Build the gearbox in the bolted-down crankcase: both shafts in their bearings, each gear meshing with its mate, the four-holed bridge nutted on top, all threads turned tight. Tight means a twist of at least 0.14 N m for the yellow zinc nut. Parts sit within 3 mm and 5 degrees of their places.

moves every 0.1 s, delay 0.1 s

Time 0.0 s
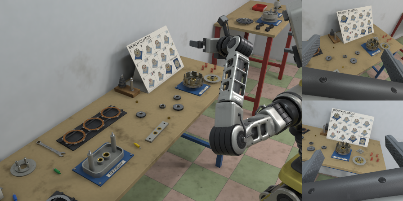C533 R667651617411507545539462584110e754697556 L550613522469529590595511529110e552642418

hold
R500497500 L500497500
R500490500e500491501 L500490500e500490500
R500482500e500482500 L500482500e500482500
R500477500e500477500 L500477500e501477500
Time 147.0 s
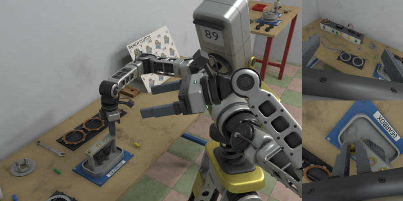C533 R458712514500600500538500408012e493661578 L497599402405529515519511598110e591628355

R500500500500504500500
R500500500500523500500
R500500500500543500500
R500500500500552500500
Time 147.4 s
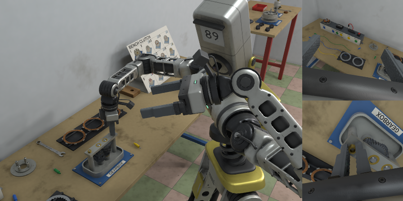C533 R458712514500600500506500400012e493662577 L497600402405529515519511598110e591628355

R500500500500553500500
R500500500500553500500
R500500500500554500500
R500500500500554500500
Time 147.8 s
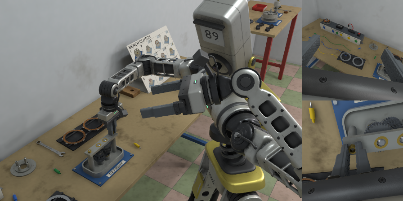C533 R458712514500600500432500426012e493663577 L497599402405529515519511598110e591628355

R500500500499554500500
R500500500499554500500
R500500500500553500500e500500500
R500500500500553500500
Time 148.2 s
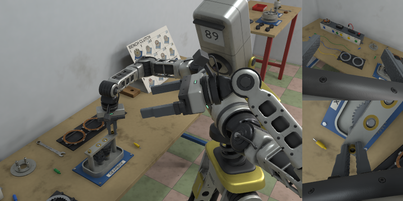C533 R458712514500600500401500488012e493665577 L497599402405529515519511598110e591628355

R500500500500554500500
R500500500500554500500
R500500500500554500500
R500500500500554500500
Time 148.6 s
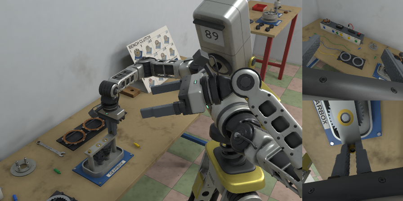C533 R458712514500600500430500571012e493666577 L497600402405529515519511598110e591628355

R500500500500554500500
R500500500500553500500
R500500500500553500500
R500500500500554500500
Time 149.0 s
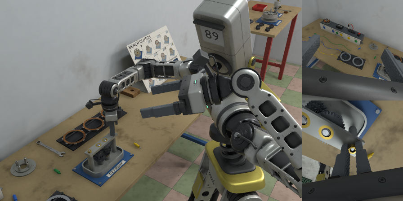C533 R458712514500600500503500600012e494668576 L497600402405529515519511598110e591628355

R500500500500554500500
R500500500500554500500
R500500500500554500500
R500500500500554500500
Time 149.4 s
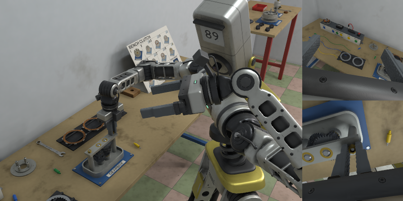C533 R458712514500600500575500567012e494670576 L497600402405529515519511598110e591628355

R500500500500554500500
R500500500500553500500e501503500
R500500500500550500500
R500500500500531500500
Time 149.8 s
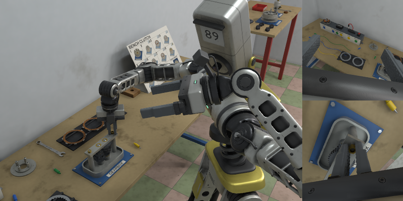C533 R458713514500600500600500494012e494672575 L497600402405529515519511598110e591628355

R500500500500511500500
hold
hold
R500500500500500500511
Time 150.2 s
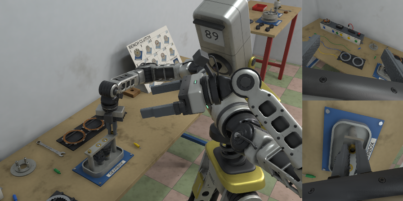C533 R458713514500600500599500484012e494672575 L497600402405529515519511598110e591628355

hold
hold
hold
R500500500500496500500
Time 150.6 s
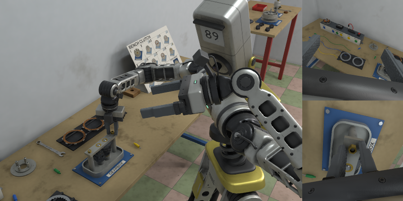C533 R458713514500600500599500484023e494672575 L497600402405529515519511598110e591628355

R500500500500477500500
R500500500500458500500
R500500500500449500500
R500500500500447500500
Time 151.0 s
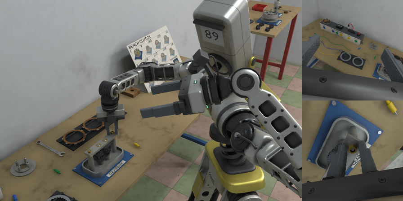C533 R458713514500600500593500536023e494671575 L497600402405529515519511598110e591628355

R500500501500446500500
R500500501500446500500
R500500500500447500500
R500500499500447500500
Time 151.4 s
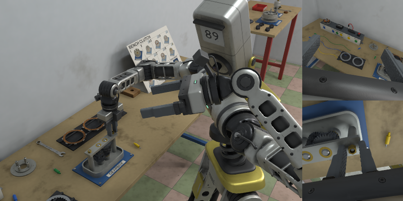C533 R458713514500600500539500592023e494669576 L497600402405529515519511598110e591628355

R500500500500447500500
R500500500500446500500
R500500500500446500500
R500500500500447500500
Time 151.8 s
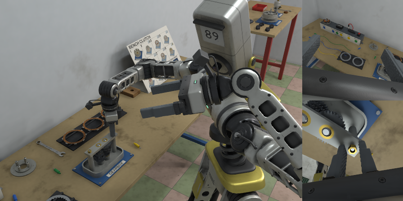C533 R458713514500600500469500595023e493668576 L497599402405529515519511598110e591628355

R500500500500447500500
R500500500500446500500
R500500500500446500500
R500500500500447500500
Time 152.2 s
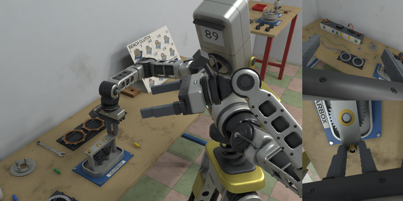C533 R458713514500600500406500534023e493666577 L497600402405529515519511598110e591628355

R500500500500447500500
R500500500500447500500
R500500500500447500500
R500500500500447500500
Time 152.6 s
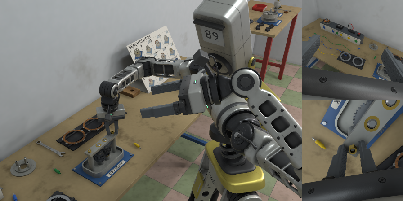C533 R458713514500600500410500457023e493664577 L497600402405529515519511598110e591628355

R500500500500446500500e499493501
R500500500500446499500
R500500500500447500500
R500500500500447500500
